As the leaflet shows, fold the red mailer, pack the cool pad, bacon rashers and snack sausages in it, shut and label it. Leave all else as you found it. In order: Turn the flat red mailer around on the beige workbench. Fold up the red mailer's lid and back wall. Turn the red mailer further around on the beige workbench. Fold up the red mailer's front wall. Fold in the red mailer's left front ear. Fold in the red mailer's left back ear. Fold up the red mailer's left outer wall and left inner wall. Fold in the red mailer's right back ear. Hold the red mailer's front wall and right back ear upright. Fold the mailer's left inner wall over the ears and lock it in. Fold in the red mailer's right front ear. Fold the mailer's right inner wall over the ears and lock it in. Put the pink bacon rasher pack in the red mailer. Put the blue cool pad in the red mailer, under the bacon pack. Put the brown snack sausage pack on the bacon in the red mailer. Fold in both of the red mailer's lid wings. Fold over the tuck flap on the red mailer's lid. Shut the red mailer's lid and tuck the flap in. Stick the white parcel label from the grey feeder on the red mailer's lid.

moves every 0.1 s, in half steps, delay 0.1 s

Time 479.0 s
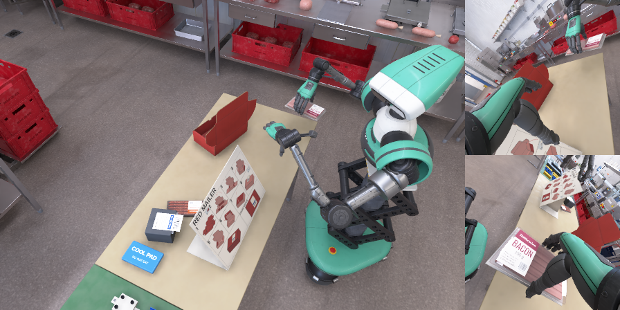C550 R596785566500600500440500420095t516487623i520597625m504597625r488598622l472590609e674785601 L551758481496598520521521404096t515516621i521392623m504390624r488389619l472392600e601768401

B484478532
B482474536
B480471539
B477468543
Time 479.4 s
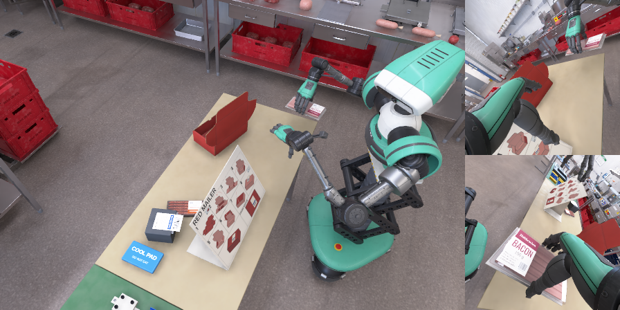C550 R597785567500600501447501415095t516487623i520597625m504597625r488598622l472590609e671785609 L559758478494598520530521407096t515516621i521392623m504390624r488389619l472392600e618768404

B475466547
B474464551
B473462553
B472460556
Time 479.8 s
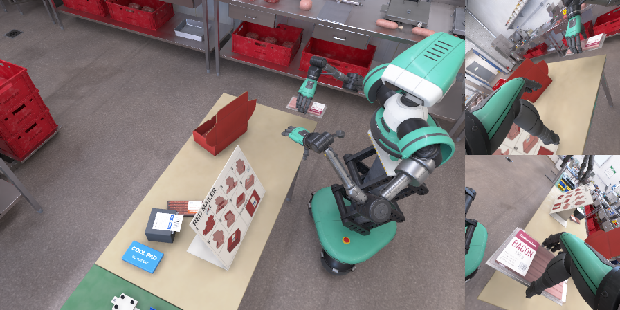C550 R598785569500600500459500409095t516487623i520597625m504597625r488598622l472590609e666785621 L573758475492598519542521412096t515516621i521392623m504390624r488389619l472392600e642768410

B471457558
Rt499532505r500496500 B470455561
B468454562
B467454564
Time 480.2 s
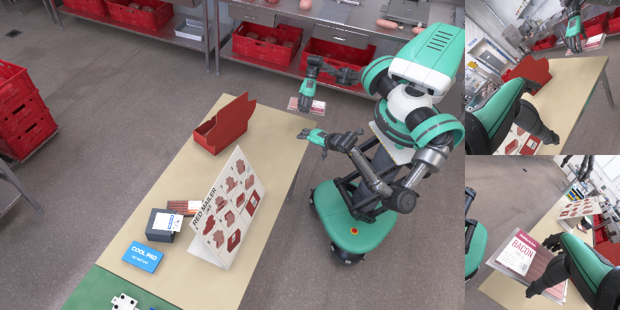C550 R599785571500600500475500403095t516486623i520597625m504597625r488597622l472590609e657785634 L590758474489598517556521420096t515516621i521392623m504390624r488389619l472392600e670768422

B467453565
B467452566
B467451567
B467451567
